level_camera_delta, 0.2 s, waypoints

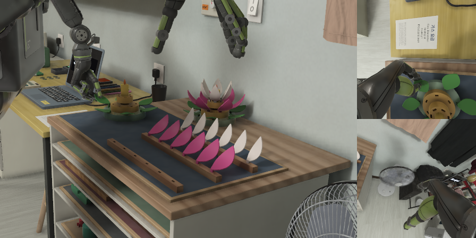R 31 106 712, 0 100 -1, 100 0 8, 96, tips 15 -12 123, 21 106 124, 4 106 125, -13 107 122, -28 104 102. L -269 428 1622, 64 75 -20, 71 -66 -25, 0, tips 15 -40 124, 23 -51 125, 7 -52 125, -10 -42 56, -22 -42 51. Base. Camera 493, 1 29 96, 100 -4 0

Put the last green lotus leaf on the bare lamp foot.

R501500500 L500502500500500501500t501484494i498507497m499506497r500500500l500500500 B500500500
